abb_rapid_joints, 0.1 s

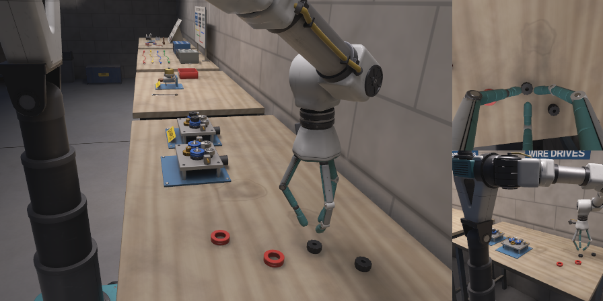R joints 90 48 -122 79 -88 55 -120, 580 -307 884, 10 -3 -100, 87 -48 10, 26, tips 0 -20 200, 17 10 199, -16 10 199. Torso joints 487. Base. Camera 308 -872 1281, 15 91 -38, 99 -15 2
MoveAbsJ [90.3,48.0,-121.7,78.6,-88.2,55.1,-119.9], vmax, fine, tool0;
g_MoveTo 26.1;
Set_thumb [0.0,-19.7,199.7];
Set_index [17.3,9.7,199.4];
Set_middle [-16.2,9.7,199.0];
Set_torso [487.0];
Set_base [0.0,0.0,0.0];

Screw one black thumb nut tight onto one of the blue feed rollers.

MoveAbsJ [87.0,45.6,-120.0,70.0,-80.3,58.9,-129.5], vmax, fine, tool0;
g_MoveTo 25.9;
Set_index [17.0,10.4,199.5];
Set_middle [-16.2,9.8,199.0];
Set_base [0.0,0.1,0.0];
